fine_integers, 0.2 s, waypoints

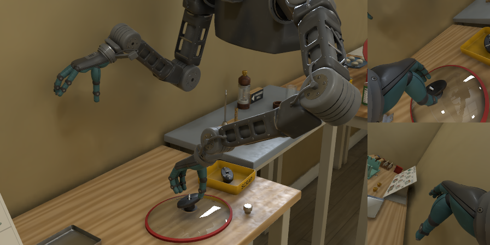R 524 -172 1145, 34 -1 -94, 94 0 34, 96, tips 15 -12 123, 21 106 124, 4 106 125, -13 107 122. L 300 96 890, 0 0 -100, -31 95 0, 51, tips 15 -13 125, 21 -79 125, 4 -79 125, -13 -80 122. Base. Camera 995 1214 1622, -48 -80 -37, -86 52 0
52372,-17208,114488,20322,20246,3442,9600,1495,-1203,12306,2111,10564,12424,395,10633,12533,-1255,10668,12163,30043,9602,89045,-4980,30994,-54,5135,1471,-1298,12472,2106,-7947,12547,361,-7919,12536,-1298,-7951,12182,0,0,0

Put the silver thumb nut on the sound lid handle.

52299,-17179,114411,20383,20295,3391,9600,1492,-1201,12307,2112,10562,12425,393,10631,12533,-1256,10666,12164,26754,10833,89745,-8850,30114,-49,5120,1519,-1346,12468,2107,-8044,12544,368,-7961,12531,-1293,-8045,12172,-45,-29,2
